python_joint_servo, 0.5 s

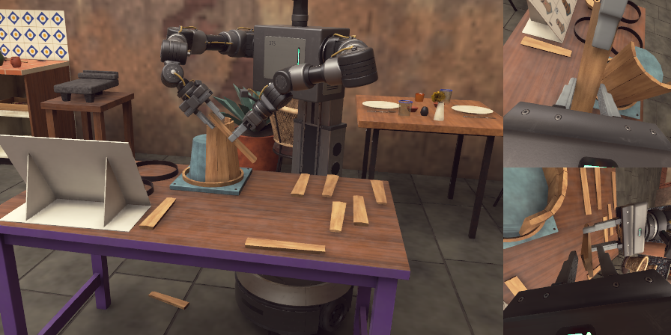R joints 95 3 -99 62 -63 50 121, 525 66 1012, -45 54 -71, -45 55 71, 36. L joints 92 44 -107 132 -35 -32 -69, 487 113 962, 45 -54 -71, -77 -64 -1, 39. Torso joints 739. Base. Camera 1495 1272 1380, -65 -69 -33, -73 68 2
right.servo_j([1.651, 0.046, -1.729, 1.079, -1.102, 0.864, 2.107])
right.gripper.move(0.036)
left.servo_j([1.600, 0.767, -1.869, 2.300, -0.619, -0.564, -1.213])
left.gripper.move(0.039)
torso.move(0.739)
base.move(0.000, 0.000, 0.000)

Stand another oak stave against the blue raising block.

right.gripper.move(0.000)
left.gripper.move(0.000)
